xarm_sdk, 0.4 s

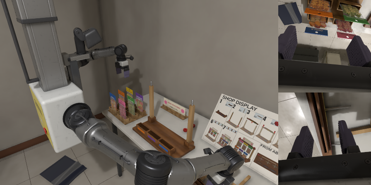R 410 -643 79, 1 21 -98, 100 -8 -1, 48. L 518 230 304, 0 0 -100, 0 -100 0, 94. Camera -167 -934 801, 52 73 -44, 80 -59 -4
right.set_servo_cartesian([409.5, -643.0, 79.1, -179.3, -12.4, 85.3])
right.set_gripper_position(437)
left.set_servo_cartesian([517.6, 230.4, 303.8, 179.9, 0.0, 0.0])
left.set_gripper_position(850)

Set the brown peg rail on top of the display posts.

right.set_servo_cartesian([397.2, -647.6, 62.7, -179.9, -1.0, 85.1])
left.set_servo_cartesian([518.0, 230.1, 303.9, 180.0, 0.0, 0.0])
